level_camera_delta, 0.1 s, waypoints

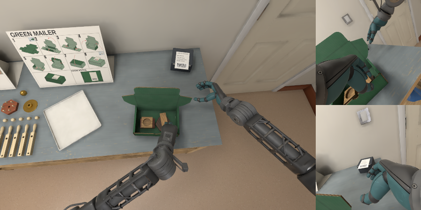R 191 668 324, -76 62 20, 26 1 97, 56, tips 15 12 125, 21 82 126, 4 82 125, -12 83 122. L 59 711 133, 4 98 18, -22 18 -96, 19, tips 15 -30 124, 21 -64 125, 4 -64 125, -12 -64 122. Base. Head 0 69. Camera 1616, 0 93 36, 100 0 0

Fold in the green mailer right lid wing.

R476500505501500499499t500500500i500500500m500501500r500500500 L502525501500501500490t500495500i500506500m500506500r500506500 B500500500 E501500
